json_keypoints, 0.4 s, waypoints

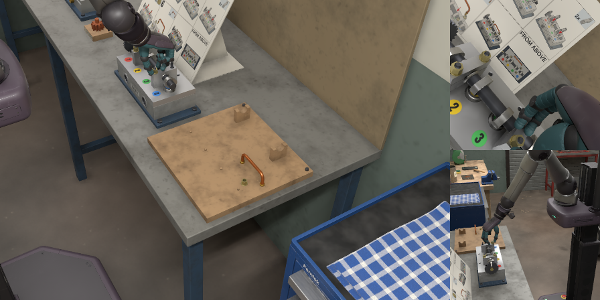R 504 54 117, 0 -2 -100, 96 28 0, 20, tips 15 29 125, 24 64 125, 7 64 125, -10 40 66, -21 39 60. Base. Camera -13 -1066 971, 41 60 -69, 84 -53 3
{"arm": {"points": [503.9, 55.4, 237.3, 484.9, 48.0, 117.4, 523.5, 59.1, 117.3], "thumb": [15.1, 29.2, 124.7], "index": [24.1, 64.4, 125.2], "middle": [6.7, 64.4, 125.1], "ring": [-9.8, 40.0, 65.8], "little": [-21.4, 39.0, 59.6]}, "base": [0.0, 0.0, 0.000]}

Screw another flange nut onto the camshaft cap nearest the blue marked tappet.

{"arm": {"points": [500.8, 53.8, 236.9, 497.3, 34.3, 116.9, 504.4, 73.1, 116.9], "thumb": [15.0, 29.5, 124.6], "index": [24.1, 64.4, 125.1], "middle": [6.7, 64.5, 125.0], "ring": [-9.9, 40.7, 65.0], "little": [-20.7, 39.1, 59.5]}, "base": [-0.2, -0.1, 0.000]}
